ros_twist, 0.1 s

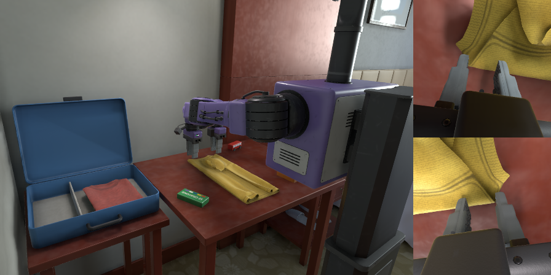R 644 -46 104, -3 0 -100, 100 0 -3, 34. L 647 92 105, -3 0 -100, -100 0 3, 34. Base. Camera -354 710 587, 78 -54 -32, -56 -83 4

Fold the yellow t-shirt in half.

right_twist: {linear: {x: -0.001, y: 0.003, z: -0.066}, angular: {x: 0.00, y: 0.00, z: 0.00}}
right_gripper: {position: 0.034}
left_twist: {linear: {x: -0.001, y: 0.002, z: -0.068}, angular: {x: 0.00, y: 0.00, z: 0.00}}
left_gripper: {position: 0.034}
cmd_vel: {linear: {x: 0.000, y: 0.000}, angular: {z: 0.00}}
